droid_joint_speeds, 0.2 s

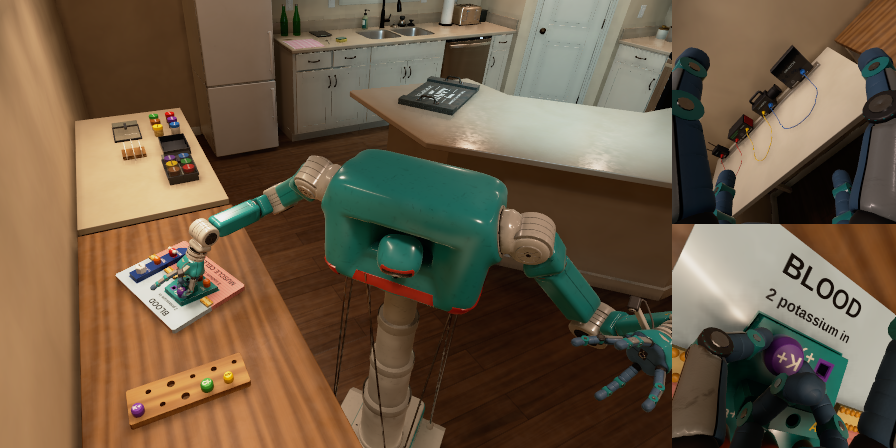R joints -33 41 28 110 43 -66 105, 237 -637 913, 40 -23 -89, -49 -87 1, 26, tips 0 -21 123, 94 0 110, 0 18 123, 17 0 79. L joints -14 37 61 123 -63 82 -129, 289 462 1253, 75 -65 -14, -66 -75 -3, 126, tips 0 73 123, 73 0 123, 0 -73 123, -73 0 123. Torso joints 585. Base. Camera 962 237 1904, -74 -35 -57, -45 89 3

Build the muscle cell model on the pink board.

[0.00, 0.00, 0.00, 0.00, 0.00, 0.00, 0.00, 0.92, 0.000, -0.028, 0.005, 0.000, 0.000, 0.000, 0.000, 0.046, 0.009, 0.000, 0.000, 0.000, 0.00, 0.00, 0.00, 0.00, 0.00, 0.00, 0.00, 0.00, 0.000, 0.000, 0.000, 0.000, 0.000, 0.000, 0.000, 0.000, 0.000, 0.000, 0.000, 0.000, 0.000, 0.000, 0.000, 0.00]
